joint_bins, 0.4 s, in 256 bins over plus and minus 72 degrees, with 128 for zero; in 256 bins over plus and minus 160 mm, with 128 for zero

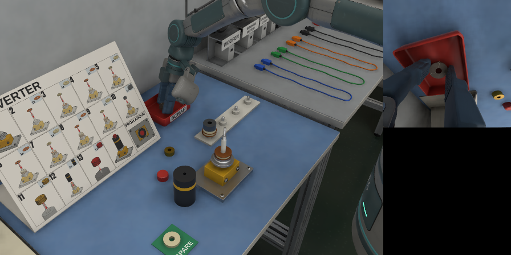R joints 25 82 45 19 50 -78, 736 -258 19, 17 20 -96, -66 75 5, 36. Torso joints 337. Base. Camera 334 632 748, 26 -73 -64, -94 -34 1

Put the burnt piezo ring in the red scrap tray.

128 128 127 128 128 128 146 128 128 128 128
